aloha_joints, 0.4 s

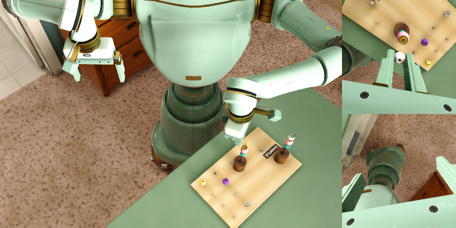R joints 141 50 -98 105 -107 135 -172, 407 -245 350, 0 0 -100, 0 -100 0, 110. L joints 112 31 -95 101 136 -116 -5, 487 138 179, 4 10 -99, 92 -39 0, 16. Torso joints 298. Camera 945 10 1020, -53 -7 -84, -6 100 -5
[1.962, 0.539, -1.657, 1.761, 2.379, -2.023, -0.090, 0.15, 2.465, 0.876, -1.715, 1.841, -1.867, 2.350, -3.003, 1.00, 0.298]

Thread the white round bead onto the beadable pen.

[1.986, 0.551, -1.653, 1.715, 2.413, -2.058, -0.129, 0.00, 2.465, 0.876, -1.715, 1.841, -1.867, 2.350, -3.003, 1.00, 0.298]
